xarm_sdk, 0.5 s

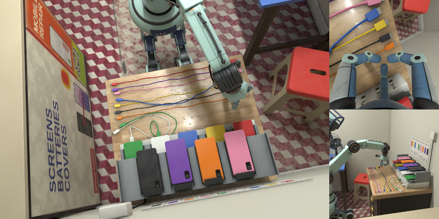R 564 229 42, -4 32 -95, 79 59 17, 16, tips 0 -16 132, 14 8 133, -14 8 132. Base. Camera 867 -41 1054, -28 -2 -96, 17 98 -7
arm.set_servo_cartesian([564.2, 229.2, 42.5, 169.8, -16.1, 129.9])
arm.set_gripper_position(97)
arm.move_thumb(0.0, -16.2, 132.4)
arm.move_index(14.0, 8.3, 132.9)
arm.move_middle(-13.7, 8.1, 132.4)
base.move(0.0, 0.0, 0.0)

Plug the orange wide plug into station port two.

arm.set_servo_cartesian([562.5, 241.3, 40.7, 170.1, -15.9, 133.0])
arm.move_index(13.8, 8.2, 132.9)
arm.move_middle(-13.6, 8.1, 132.4)
base.move(0.2, 0.0, 0.0)
